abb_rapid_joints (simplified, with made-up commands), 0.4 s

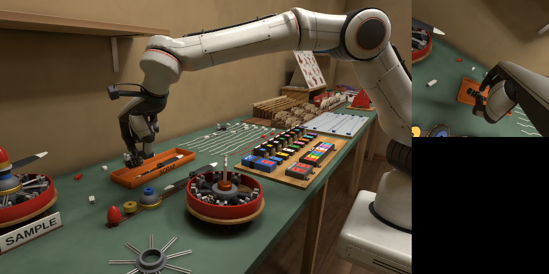R joints -42 33 70 -55 71 46, 666 401 66, -1 -5 -100, 98 -21 0, 5, tips 25 48 155, 26 84 157, 9 63 92, -15 60 82, -31 58 74. Torso joints 327. Base. Camera 111 821 334, 59 -76 -29, -79 -62 1
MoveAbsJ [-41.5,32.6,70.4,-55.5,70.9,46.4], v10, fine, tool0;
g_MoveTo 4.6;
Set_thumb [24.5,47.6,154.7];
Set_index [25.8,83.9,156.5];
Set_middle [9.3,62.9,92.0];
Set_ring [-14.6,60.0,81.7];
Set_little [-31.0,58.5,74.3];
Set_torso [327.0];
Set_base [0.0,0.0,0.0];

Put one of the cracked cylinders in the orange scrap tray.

MoveAbsJ [-41.2,33.4,73.0,-55.2,67.2,49.1], v80, fine, tool0;
g_MoveTo 0.0;
Set_thumb [25.2,52.1,152.8];
Set_index [26.3,80.8,155.0];
Set_middle [9.3,63.1,91.4];
Set_ring [-14.7,60.1,81.0];
Set_little [-30.4,58.5,74.5];
